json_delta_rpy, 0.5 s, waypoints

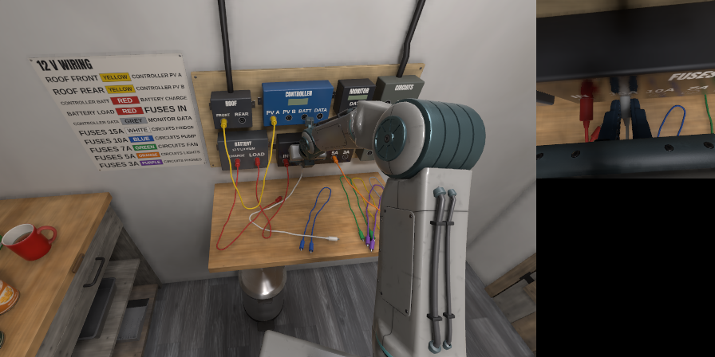R 691 228 1028, 54 21 -82, 36 -93 0, 13. Base. Head 15 43. Camera 5 172 1577, 71 18 -68, 25 -97 0

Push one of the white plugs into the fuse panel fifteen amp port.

{"arm": {"position": {"x": -1.6, "y": -0.3, "z": 1.2}, "rotation": {"roll": 0.0, "pitch": -0.1, "yaw": 0.0}, "grip": 0.22}, "base": {"forward": -0.3, "left": 0.0, "turn_left": 0.0}}
